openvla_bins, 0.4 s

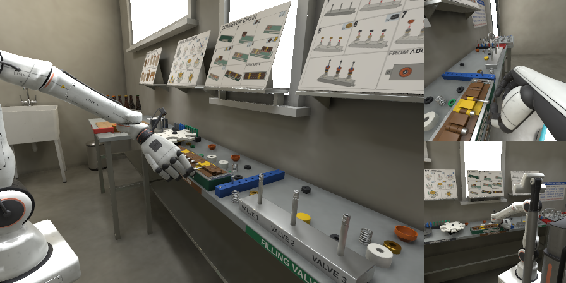R -77 114 832, 57 67 47, 46 22 -86, 8, tips 24 45 155, 25 88 157, 9 61 105, -14 57 93, -31 56 84. Base. Camera 364, 1 -97 -25

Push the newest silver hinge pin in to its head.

138 130 125 118 109 145 15 128 128 128 128 128 128 128 128 128 128 128 128 129 127 128 128 128 128
